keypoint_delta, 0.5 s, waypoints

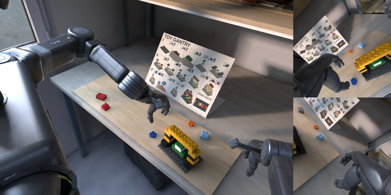R 346 616 399, 0 100 0, 38 0 92, 54, tips 14 12 124, 23 80 125, 6 81 125, -10 40 66, -22 39 59. L 45 571 586, 1 100 1, -74 1 -68, 53, tips 15 -13 124, 23 -81 125, 6 -82 125, -10 -40 65, -22 -39 59. Base. Camera 705, 0 63 78, 100 0 0

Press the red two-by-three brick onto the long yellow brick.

R500500500501501505498501496t500500500i500500500m500500500r500500500l500500500 L353533638509500490487501510t500500500i500500500m500500500r500500501l500500501 B500500500
